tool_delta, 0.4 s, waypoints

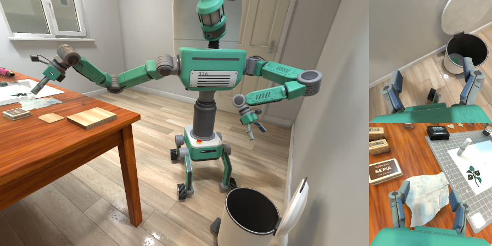R -676 239 764, -66 68 -33, -45 0 89, 84. L 422 455 778, 47 70 -53, -75 0 -66, 116. Base. Camera 1059, 2 45 89, 100 -4 0

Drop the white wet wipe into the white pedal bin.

R468501548500501500500 L500500500 B500500500
